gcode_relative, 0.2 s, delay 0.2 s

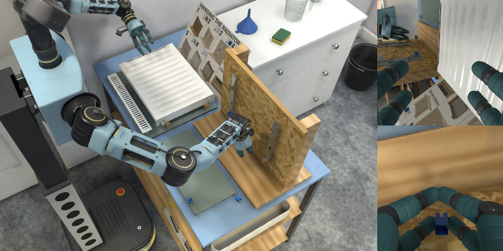R 579 -327 141, 25 7 -97, 16 98 11, 0, tips 19 -7 130, 19 4 130, -19 14 131, -19 -11 131. L 483 305 221, 8 -90 -44, -4 44 -90, 64, tips 19 40 131, 19 -40 131, -19 -40 131, -19 40 131. Base. Camera 3 -956 1415, 28 52 -80, 87 -50 -2

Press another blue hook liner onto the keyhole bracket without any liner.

T1 G91 G1 X17.6 Y-16.8 Z0.1 A-1.3 B-0.9 C1.9 S0.0
T2 G91 G1 X-0.2 Y-0.4 Z0.2 A0.0 B0.0 C0.0 S63.8
